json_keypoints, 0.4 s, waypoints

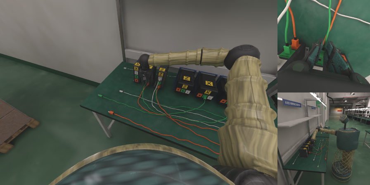R 778 -159 100, 14 -8 -99, 50 86 0, 15. Base. Head -8 47. Camera 129 -12 680, 68 -9 -73, -14 -99 0
{"arm": {"points": [761.6, -149.5, 218.2, 769.2, -173.8, 99.6, 786.8, -143.7, 99.7]}, "base": [0.0, 0.0, 0.000], "head": [-0.138, 0.818]}

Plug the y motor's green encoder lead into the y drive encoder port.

{"arm": {"points": [770.3, -154.7, 218.0, 781.7, -172.6, 99.4, 791.8, -155.3, 99.5]}, "base": [0.3, 0.0, 0.000]}
